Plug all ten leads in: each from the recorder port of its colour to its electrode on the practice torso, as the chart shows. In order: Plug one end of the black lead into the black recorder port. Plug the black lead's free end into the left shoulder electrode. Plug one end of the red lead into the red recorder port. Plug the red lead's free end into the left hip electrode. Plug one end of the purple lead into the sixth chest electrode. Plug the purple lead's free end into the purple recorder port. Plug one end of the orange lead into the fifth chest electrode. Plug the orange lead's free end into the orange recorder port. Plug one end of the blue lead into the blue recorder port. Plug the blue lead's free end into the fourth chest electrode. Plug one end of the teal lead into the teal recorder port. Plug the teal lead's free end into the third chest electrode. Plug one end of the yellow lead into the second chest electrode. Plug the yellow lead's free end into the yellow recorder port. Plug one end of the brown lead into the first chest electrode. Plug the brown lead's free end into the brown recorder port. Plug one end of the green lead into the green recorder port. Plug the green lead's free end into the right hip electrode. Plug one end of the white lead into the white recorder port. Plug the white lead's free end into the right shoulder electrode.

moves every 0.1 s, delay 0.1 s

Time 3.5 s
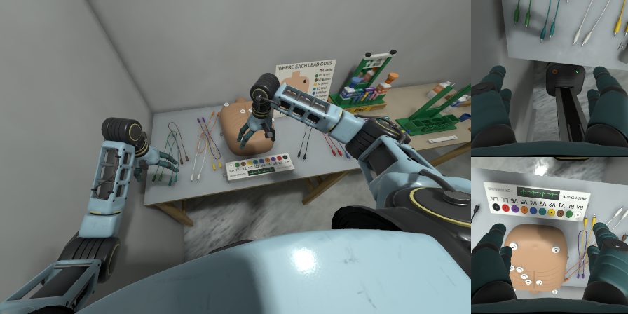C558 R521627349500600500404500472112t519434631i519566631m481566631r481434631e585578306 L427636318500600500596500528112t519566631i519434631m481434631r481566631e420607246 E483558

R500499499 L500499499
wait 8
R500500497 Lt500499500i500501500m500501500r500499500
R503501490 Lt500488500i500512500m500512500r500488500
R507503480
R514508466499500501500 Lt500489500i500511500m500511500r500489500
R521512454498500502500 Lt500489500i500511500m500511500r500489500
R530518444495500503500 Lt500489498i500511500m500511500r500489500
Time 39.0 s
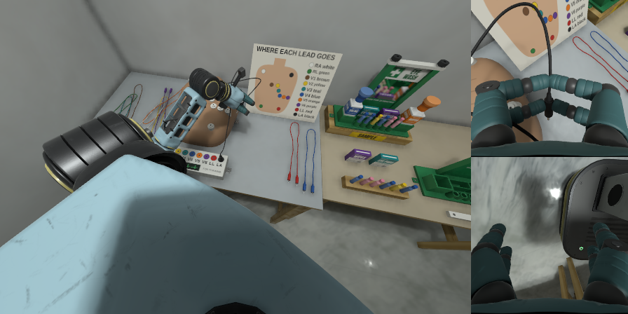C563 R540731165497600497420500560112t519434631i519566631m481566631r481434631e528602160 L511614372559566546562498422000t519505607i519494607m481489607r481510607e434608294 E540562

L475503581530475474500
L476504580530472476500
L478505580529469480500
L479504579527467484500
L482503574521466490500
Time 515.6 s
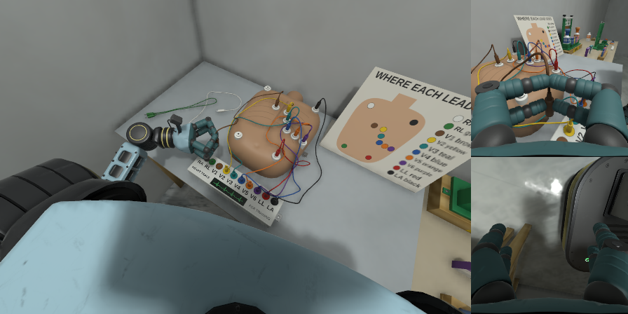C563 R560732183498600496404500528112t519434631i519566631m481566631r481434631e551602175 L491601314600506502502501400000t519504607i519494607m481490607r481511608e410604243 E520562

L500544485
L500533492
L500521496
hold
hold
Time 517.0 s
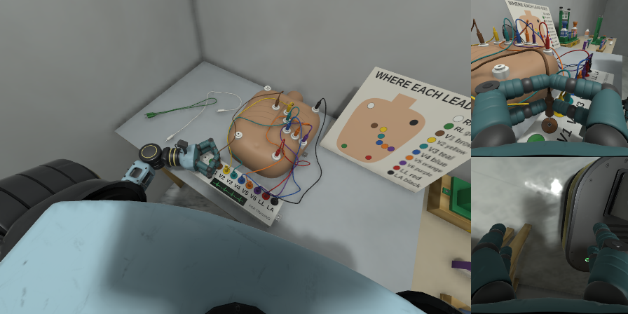C563 R560732183498600496404500528112t519434631i519566631m481566631r481434631e552602175 L491617309600505501501501400000t519504607i519494607m481490607r481511608e414604236 E520562

hold
L500502501
L500505501
L500508500
L500509500
L500508500
L500506500
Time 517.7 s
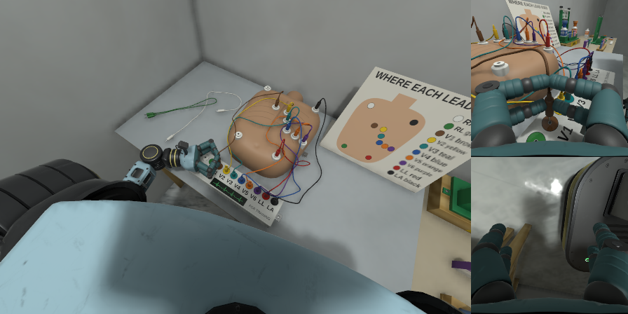C563 R560732183498600496404500528112t519434631i519566631m481566631r481434631e552602175 L491619309600505501501501400000t519504607i519494607m481490607r481511608e414605236 E520562

L500506500
L500506500
hold
hold
hold
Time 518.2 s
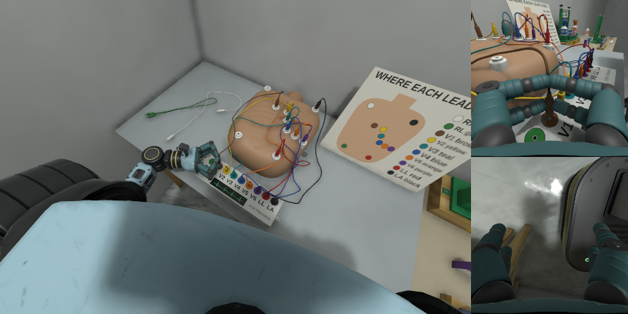C563 R560732183498600496404500528112t519434631i519566631m481566631r481434631e552602175 L490621309600505501501501400000t519504607i519494607m481490607r481511608e415605236 E520562

hold
L500502501
L499504500
L499506500
L499508500
L500508501
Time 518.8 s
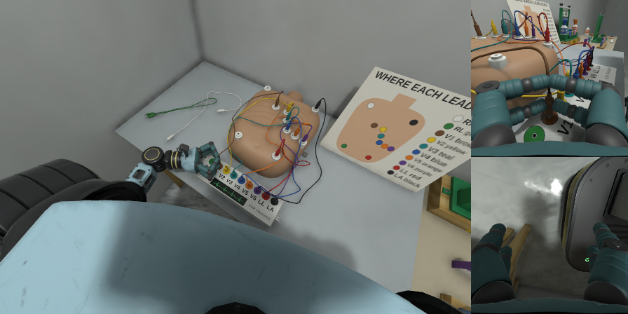C563 R560732183498600496404500528112t519434631i519566631m481566631r481434631e551602175 L490622309600505501501501400000t519504607i519494607m481490607r481511608e415605236 E520562

L500508501
L500509501
L500510501
hold
L500506501
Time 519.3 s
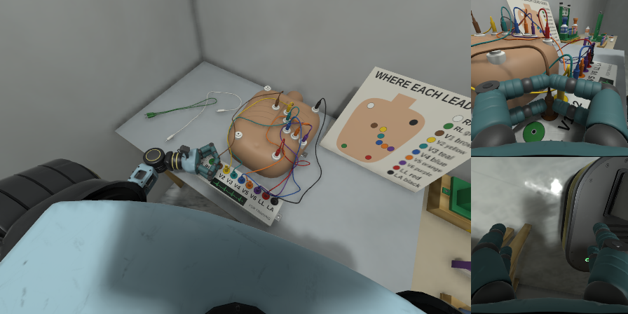C562 R560732183498600496404500528112t519434631i519566631m481566631r481434631e552602175 L490624309600505501501501400000t519504607i519494607m481490607r481510608e415606237 E520562

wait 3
L501501501t500493494i500511491m500512491r500488491
L501498501t500501498i500502497m500505496r500495496
Lt500510501i500492501m500496500r500504500
L500498501t500513502i500488502m500493502r500508502
L495498500t500513502i500487503m500492502r500508502
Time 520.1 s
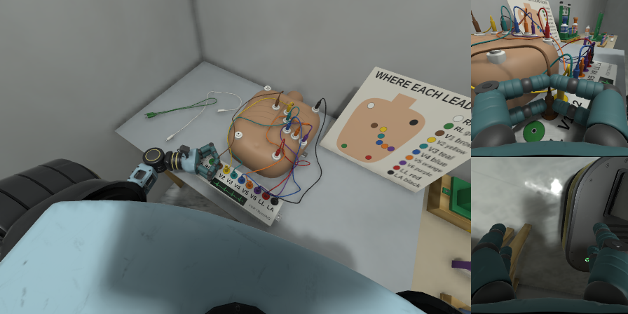C563 R560732183498600496404500528112t519434631i519566631m481566631r481434631e552602175 L490624309600506501501501400000t519508607i519493607m481489607r481511608e415605237 E520562

L490498500t500507501i500492502
L484496501t500502500i500497500m500497500r500502500
L482491504500500501500t500499500
L484479516500500504500
L488468532500500509500m500501500
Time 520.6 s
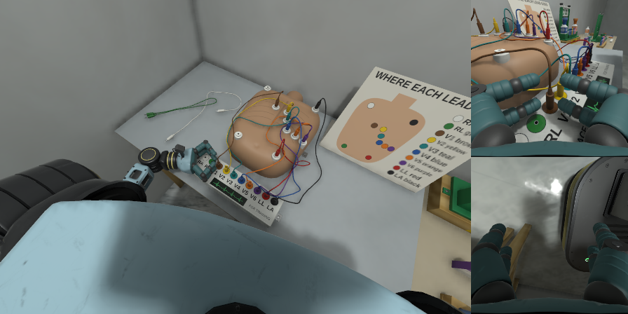C563 R560732183498600496404500528112t519434631i519566631m481566631r481434631e551602175 L486622309600506501501501400021t519519609i519482609m481481609r481518609e414604236 E520562

L493462550500500513500
L497462563499499516500
L499469573499499517500
L501478579500498518500t500499500i500501500m500501500r500499500
L499486581500497518500t500497498i500504498m500504498r500496498
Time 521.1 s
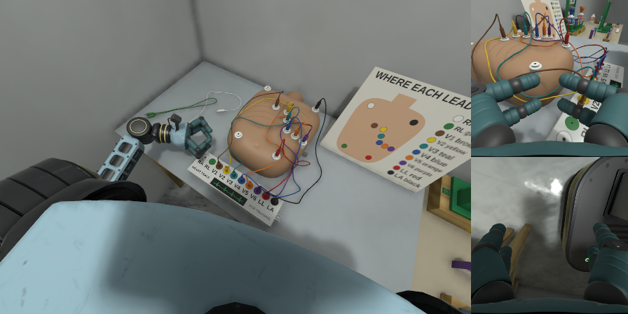C563 R560732183498600496404500528112t519434631i519566631m481566631r481434631e552602175 L483611327598522500500500400020t519518609i519482609m481482609r481518609e406603254 E520562

L495492582500496519500t500497500i500503500m500503500r500497500
L487495580500496522500t500496498i500505497m500505497r500494497
L480498577500496525500t500501501i500499501m500499501r500500501
L472501572499496528500t500500501i500500501m500499501r500500501
L467506567499496531500i500499502m500499502
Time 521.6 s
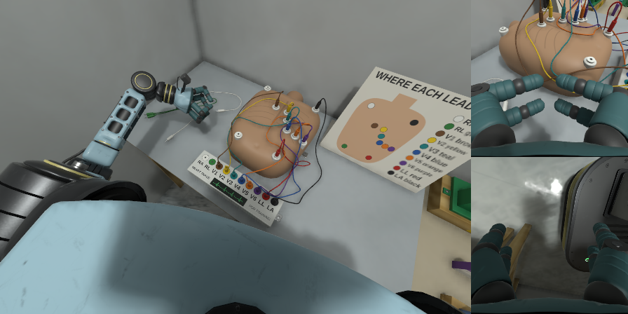C563 R560732183498600496404500528112t519434631i519566631m481566631r481434631e552602174 L481608357589546502502500400012t519514608i519486607m481486607r481514607e407595285 E520562

L465512563498496534500
L466518559498496537500
L471526555498496540500
L476532551498496542500
L483538541498496541500
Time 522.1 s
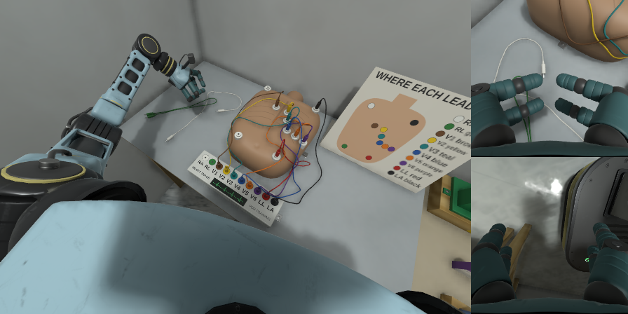C563 R560732183498600496404500528112t519434631i519566631m481566631r481434631e552602174 L468614382562578503506499400014t519515609i519485609m481485609r481515609e416581307 E520562

L489542531498496538500
L494544518498497532500
L498543509499498525500
L500536502500499516500
L501526499
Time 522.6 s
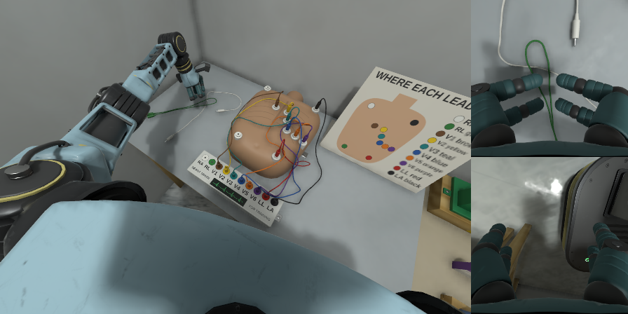C563 R560732183498600496404500528112t519434631i519566631m481566631r481434631e551602174 L462630394522598501511498401014t519515609i519485609m481485609r481515609e435572318 E520562

L501516498
L500508499
hold
hold
hold
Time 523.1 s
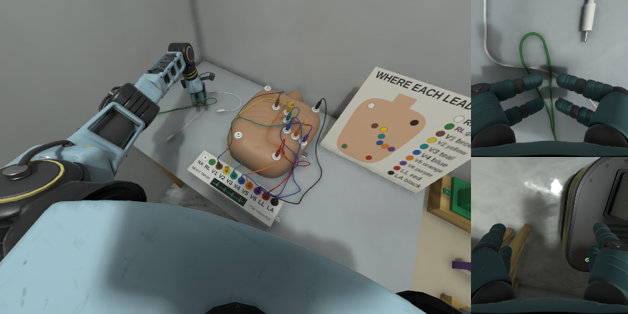C563 R560732183498600496404500528112t519434631i519566631m481566631r481434631e551602174 L462637394514599501512499401014t519515609i519485609m481485609r481515609e439573319 E520562

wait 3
L500499498
hold
L500498498
hold
hold
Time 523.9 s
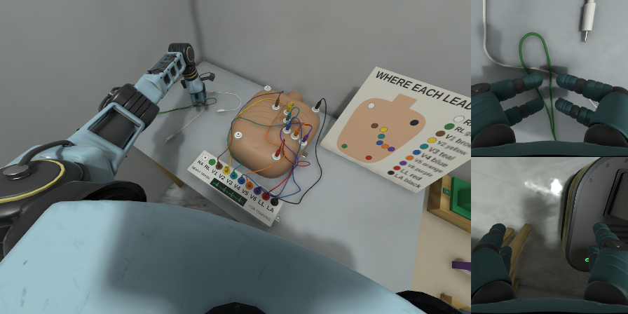C563 R560732183498600496404500528112t519434631i519566631m481566631r481434631e551602174 L462637394514599501512500401014t519515609i519485609m481485609r481515609e438573319 E520562

hold
L500503498
L501506498
L501510498500500501500
L502512498
L502513498
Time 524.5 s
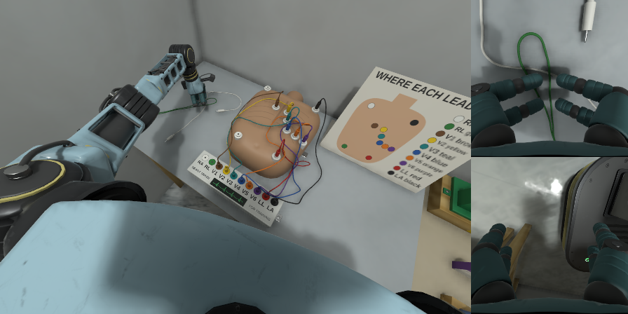C563 R560732183498600496404500528112t519434631i519566631m481566631r481434631e551602174 L462639393514599501512499401014t519515609i519485609m481485609r481515609e439574318 E520562

L501513498
L501512499
L501512499
L502510500
L502508500
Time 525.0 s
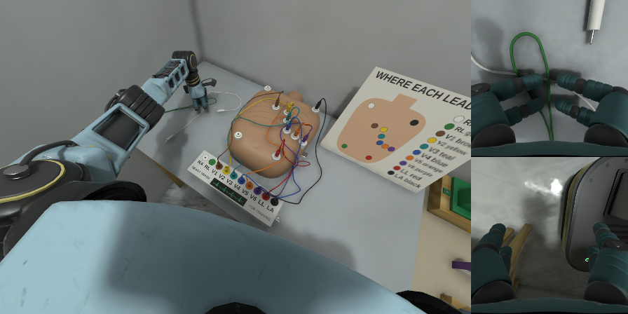C563 R560732183498600496404500528112t519434631i519566631m481566631r481434631e551602174 L463644393513599501512499401014t519515609i519485609m481485609r481515609e442574319 E520562

L502505499
hold
L500504499m500499501
Lt500495500i500505500m500504501r500496501
hold
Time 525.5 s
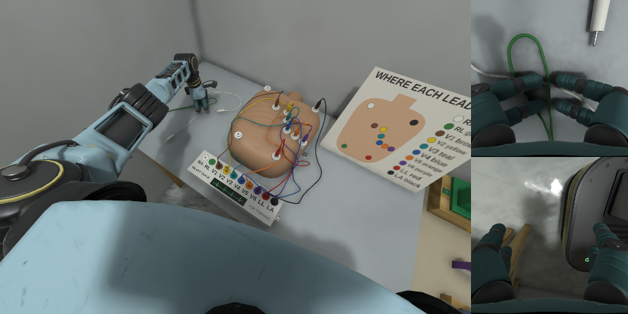C563 R560732183498600496404500528112t519434631i519566631m481566631r481434631e551602175 L463646394513599501512500401014t519515609i519485609m481486608r481514608e444573319 E520562

Lt500495500i500505500
Lt500495500i500505500m500503502r500497502
Lt500495500i500505500m500503502r500497502
Lt500495500i500505500m500503502r500497502
Lt500495500i500505500m500503502r500497502
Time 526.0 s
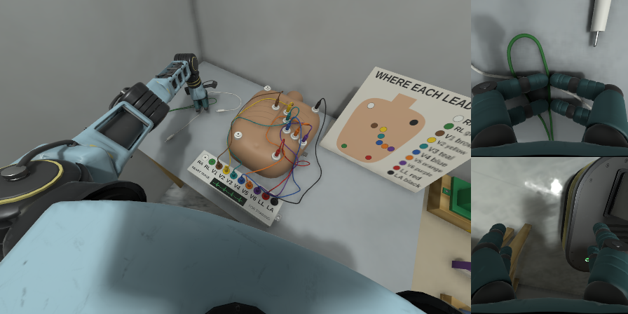C563 R560732183498600496404500528112t519434631i519566631m481566631r481434631e551602175 L463646394513599501512500401000t519507609i519492609m481492607r481509607e445573320 E520562

Lt500494500i500505500m500504502r500496502
Li500506499m500504501r500496501
Lt500495498i500507498
Lt500496496i500506495m500503498r500497498
Lt500491492i500512489m500509493r500491493
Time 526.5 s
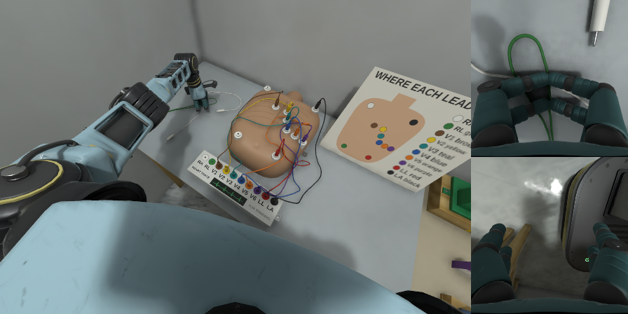C563 R560732183498600496404500528112t519434631i519566631m481566631r481434631e551602175 L463645394513599501512500401000t519504612i519493612m481493609r481507609e445573320 E520562

L500504499t500488488i500517483m500514488r500486488
L500501499t500487488i500518482m500515487r500485487
L500498499i500518483m500515488
L500493499
L500488499
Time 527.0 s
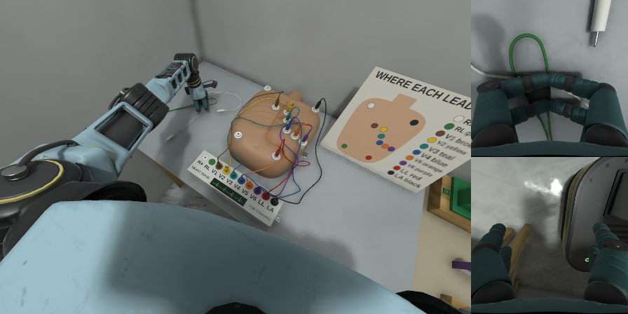C563 R560732183498600496404500528112t519434631i519566631m481566631r481434631e551602174 L463645393513599501512500401000t519504610i519494611m481494608r481505608e444573319 E520562

L499483499r500486488
L500481498t500490492i500514488m500511492r500489492
L500485498t500493494i500510492m500507495r500493495
L500490499r500493495
Lm500507495r500493495
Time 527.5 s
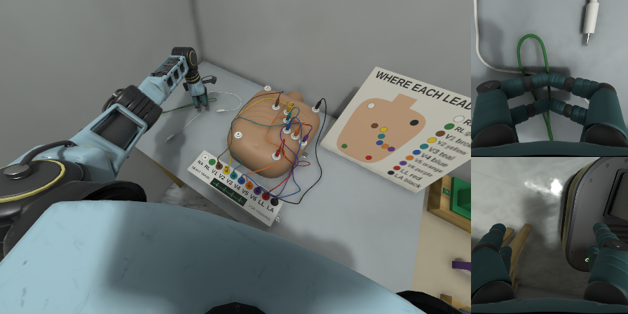C563 R560732183498600496404500528112t519434631i519566631m481566631r481434631e551602174 L463640393513599501512500401000t519504611i519493611m481494609r481506609e440574319 E520562

hold
hold
hold
hold
hold
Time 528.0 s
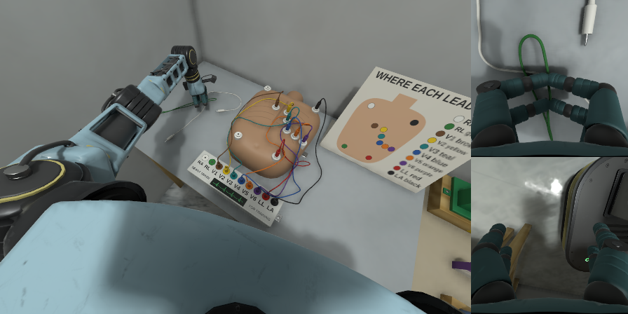C563 R560732183498600496404500528112t519434631i519566631m481566631r481434631e551602174 L463639393513599501512500401000t519504611i519493611m481494609r481506609e440574319 E520562

hold
L500500494501494500500
L500499488501487500500
L499499481501479500500
L498499476500473500500t500492494i500511491m500508494r500492494
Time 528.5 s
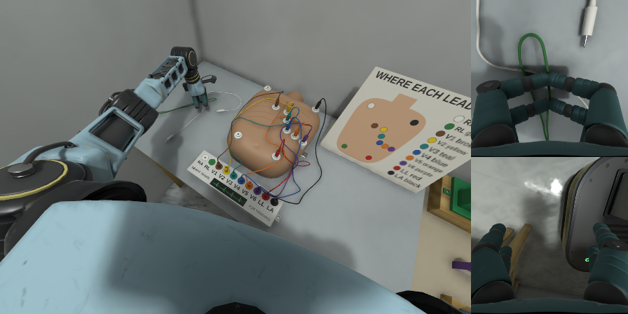C563 R560732183498600496404500528112t519434631i519566631m481566631r481434631e551602174 L463639392513599503519500402000t519504611i519493611m481494609r481506609e437576317 E520562

L498500471500468499500t500491493i500513490m500510493r500490493e463519479
L497500468499464499500t500490492i500514488m500511491r500489491
L497500465499460499500t500489491i500516487m500512490r500488490
L496500463499458499500t500488490i500517485m500514488r500487488
L495499461499457499500t500488489i500518484m500515487r500485487
